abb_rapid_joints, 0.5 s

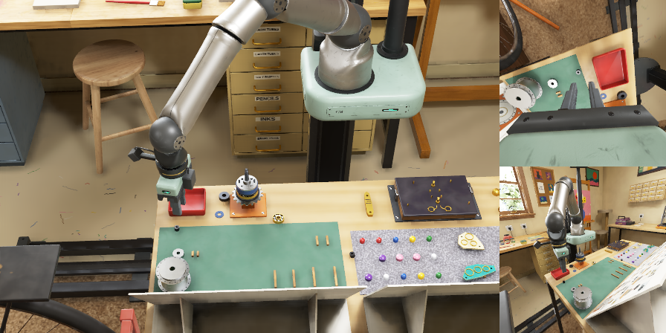R joints 47 48 4 78 -3 54 -119, 482 -435 80, -1 0 -100, -97 24 1, 22. Torso joints 532. Base. Camera 1534 -255 1266, -70 -1 -71, 2 100 -3
MoveAbsJ [46.7,48.2,3.6,78.0,-3.4,54.4,-118.5], vmax, fine, tool0;
g_MoveTo 21.9;
Set_torso [532.0];
Set_base [0.0,0.0,0.0];

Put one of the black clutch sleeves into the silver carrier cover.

MoveAbsJ [47.8,53.7,4.4,74.1,-4.6,52.5,-122.4], vmax, fine, tool0;
